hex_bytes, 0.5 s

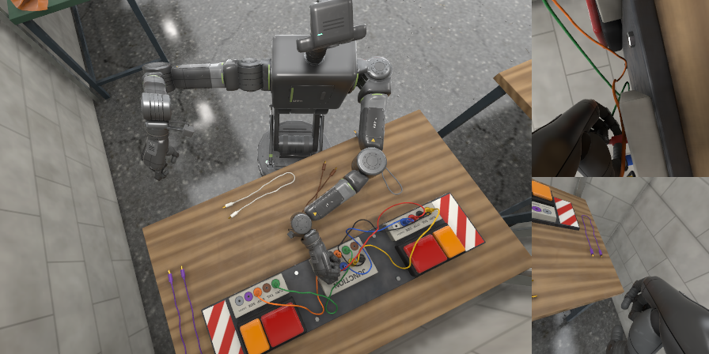R -343 739 278, 0 100 0, -42 0 -91, 15, tips 17 26 107, 17 68 108, 6 43 74, -10 40 66, -22 39 59. L 221 897 -54, 86 40 -31, 26 17 95, 0, tips 14 -36 105, 19 -57 107, 6 -45 62, -10 -43 55, -22 -42 50. Base. Camera 1781, -3 95 31, 100 4 0

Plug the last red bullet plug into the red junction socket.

7FE7FC7FE800800800D8A80080080080080080080080080080080080080080080080380780E8158537F0FFF8057F07F280080D7F3800800800800800800800800800800800800
